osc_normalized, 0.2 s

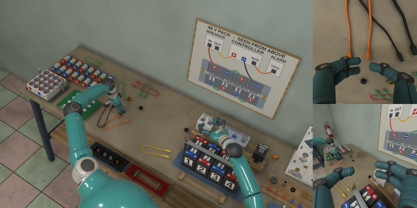R 598 -101 326, 56 79 -24, 82 -58 -1, 42, tips 0 -30 129, 12 29 131, -12 29 130. L 605 448 47, 15 -20 -97, 43 90 -12, 17, tips 0 18 130, 12 -16 131, -12 -17 131. Base. Camera -490 -414 1603, 60 33 -73, 54 -84 5

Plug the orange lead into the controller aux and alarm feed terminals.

[0.000, 0.000, 0.000, 0.000, 0.000, 0.000, 0.33, 0.000, 0.000, 0.000, 0.000, 0.000, 0.000, 0.000, 0.000, 0.000, 0.006, 0.003, -0.043, 0.000, 0.000, 0.028, 0.72, 0.000, 0.000, 0.000, 0.000, 0.000, 0.000, 0.000, 0.000, 0.000, 0.000, 0.000, 0.000]
